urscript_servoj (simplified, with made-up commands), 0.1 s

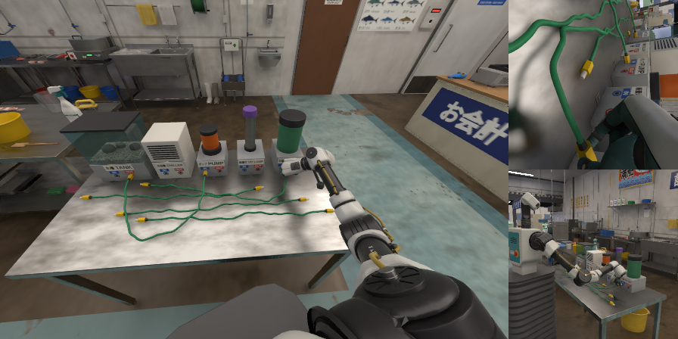R joints 25 39 76 74 -67 -103, 571 -431 55, 60 -14 -79, 23 97 0, 6, tips 16 31 124, 16 59 126, 6 45 62, -10 43 56, -22 42 51. Torso joints 354. Base. Head -24 42. Camera 83 -40 659, 66 -30 -69, -41 -91 1
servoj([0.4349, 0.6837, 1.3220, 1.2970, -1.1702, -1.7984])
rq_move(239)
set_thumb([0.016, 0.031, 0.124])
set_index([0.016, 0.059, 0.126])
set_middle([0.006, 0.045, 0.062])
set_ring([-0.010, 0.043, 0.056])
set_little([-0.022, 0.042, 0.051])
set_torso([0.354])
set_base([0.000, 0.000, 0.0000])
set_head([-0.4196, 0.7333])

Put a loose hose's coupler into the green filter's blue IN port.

servoj([0.4830, 0.6637, 1.2495, 1.2930, -1.2092, -1.8333])
rq_move(255)
set_thumb([0.015, 0.046, 0.120])
set_index([0.019, 0.043, 0.120])
set_middle([0.006, 0.045, 0.063])
set_ring([-0.010, 0.043, 0.055])
set_little([-0.021, 0.042, 0.051])
set_base([0.000, 0.000, -0.0001])
set_head([-0.4179, 0.7333])
